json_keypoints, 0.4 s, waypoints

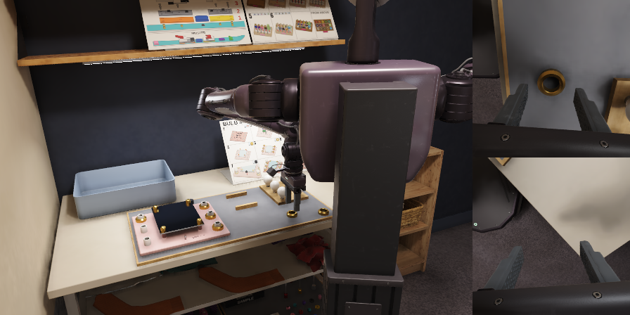R 426 -140 921, 0 0 -100, 99 -14 0, 69. L 349 156 837, 0 0 -100, 90 44 0, 56. Base. Camera -868 169 1459, 93 14 -34, 14 -99 -4
{"right": {"points": [426.6, -140.3, 1041.3, 382.2, -133.6, 921.4, 470.5, -146.3, 921.2]}, "left": {"points": [348.8, 156.0, 956.7, 383.5, 173.2, 836.9, 314.8, 139.8, 836.5]}, "base": [0.0, 0.0, 0.000]}

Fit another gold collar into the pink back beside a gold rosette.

{"right": {"points": [426.7, -140.0, 1041.2, 382.3, -133.5, 921.3, 470.5, -146.2, 921.1]}, "left": {"points": [349.4, 156.7, 924.6, 384.1, 173.9, 804.7, 315.4, 140.5, 804.4]}, "base": [0.1, 0.0, -0.001]}
